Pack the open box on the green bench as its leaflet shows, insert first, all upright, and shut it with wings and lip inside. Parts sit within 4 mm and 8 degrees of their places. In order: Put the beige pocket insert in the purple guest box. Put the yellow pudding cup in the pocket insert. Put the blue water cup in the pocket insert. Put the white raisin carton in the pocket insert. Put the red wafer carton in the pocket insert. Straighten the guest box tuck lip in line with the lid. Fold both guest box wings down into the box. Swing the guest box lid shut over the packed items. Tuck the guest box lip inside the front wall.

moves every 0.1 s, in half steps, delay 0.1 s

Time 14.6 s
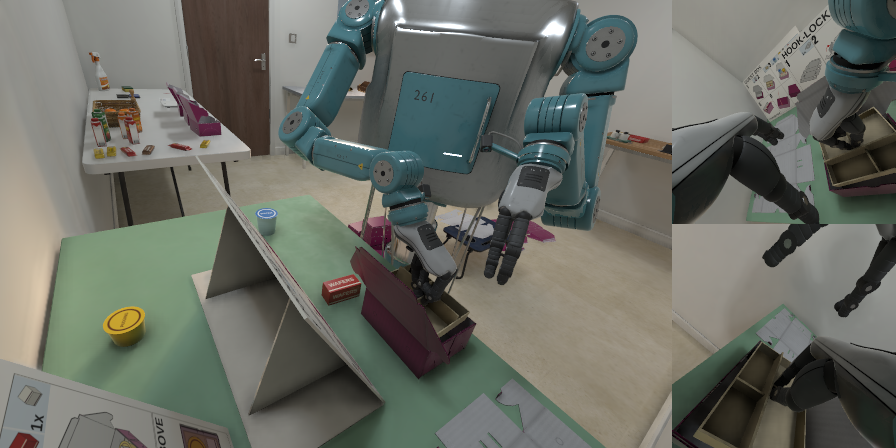C531 R547589355502600500554499416000t515539624i517552626m507544567e487544431 L568560350501599490552508585096t515512623i521394624m504394625e631560400

R499542504495514493500
R500558500
R500560500
R500548500
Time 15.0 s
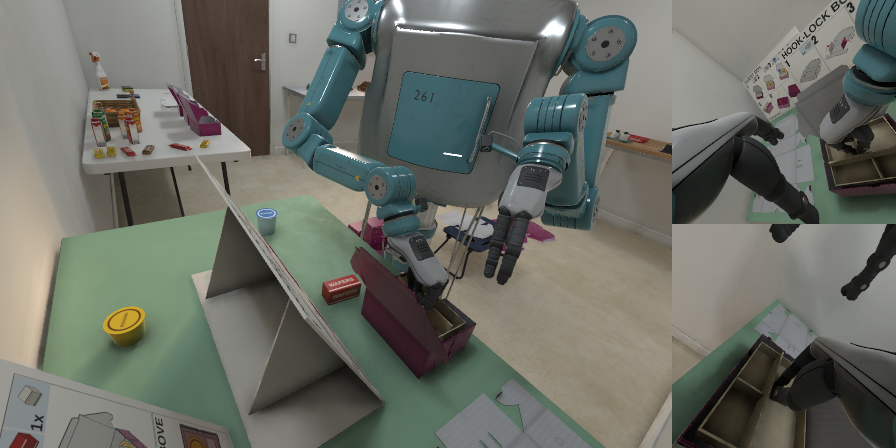C531 R547597355506600496547494412000t515539624i517552626m507544567e489548436 L568560350501599490552508585096t515512623i521394624m504394625e631560400

R500536502
R500528500
R500520500
R500514500
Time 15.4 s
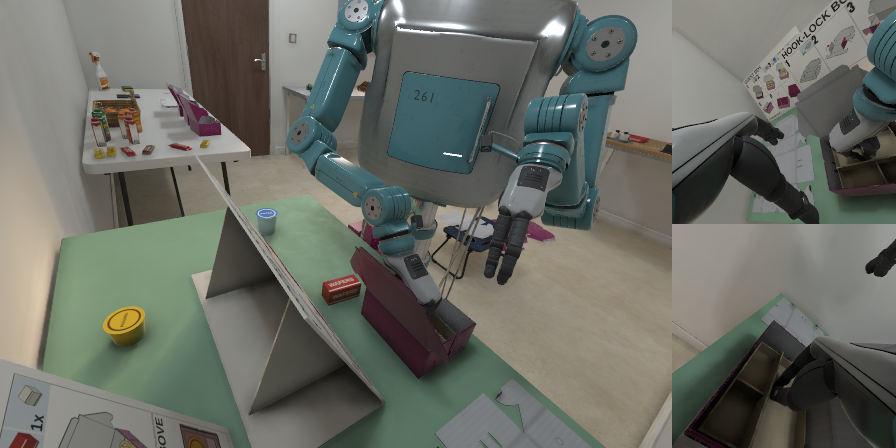C531 R547606355506600496547494412000t515539624i517552626m507544567e491550437 L568560350501599490552508585096t515512623i521394624m504394625e631560400

R500508500
hold
hold
R500500500
R502498498
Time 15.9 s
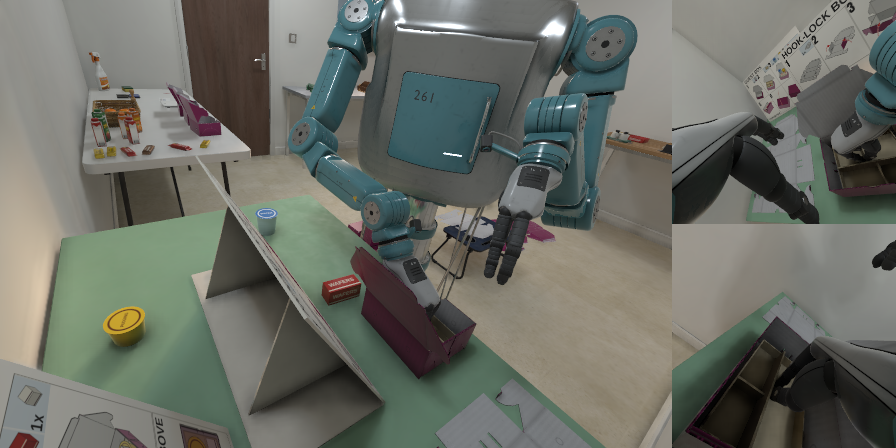C531 R547607355506600496547494412000t515538624i517552625m507544567e491550437 L568560350501599490552508585096t515512623i521394624m504394625e631560400

R502498498
hold
R500500500
R500502500t501505499i501495499
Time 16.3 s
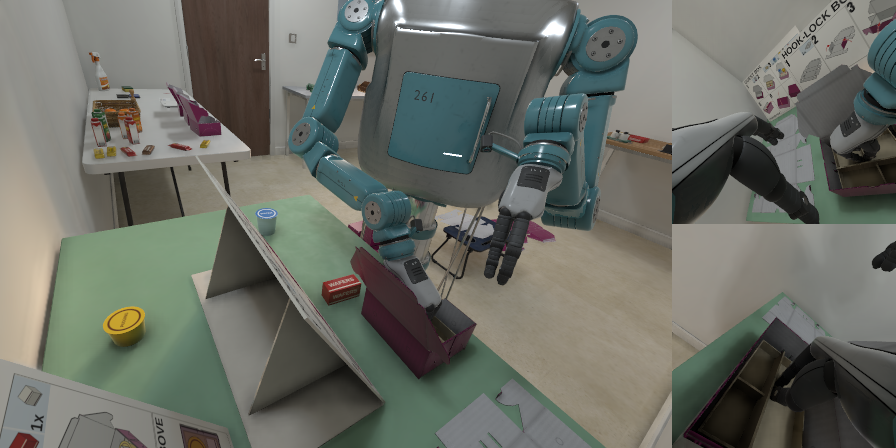C531 R547607355506600496547494412000t515538624i517552626m507544567e492550436 L568560350501599490552508585096t515512623i521394624m504394625e631560400

Rt500502500i500498500
Rt500499500i500501500
R500502500
Rt501498500i500503500
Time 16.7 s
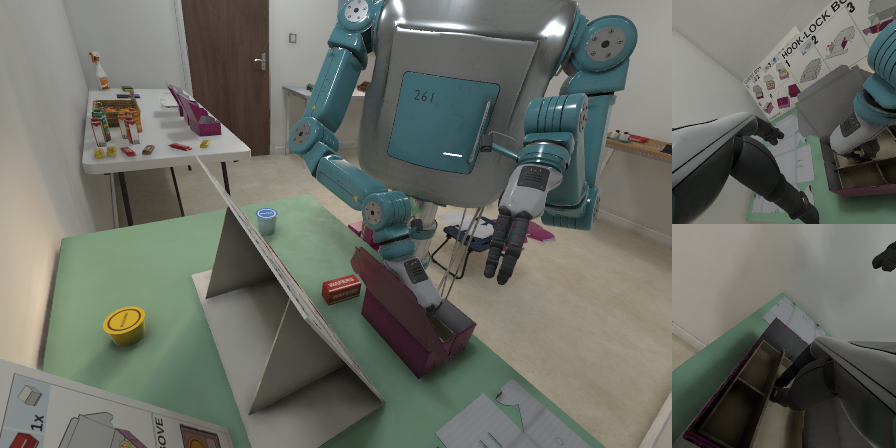C531 R547607355506600496547494412000t515537625i517552626m507544567e492550436 L568560350501599490552508585096t515512623i521394624m504394625e631560400

Ri499505500
Rt500495499i498511500m500500501
Rt500494499i498516500m500500504
Rt500496500i499509499m500500505
Rt500500501i500502499m500500502
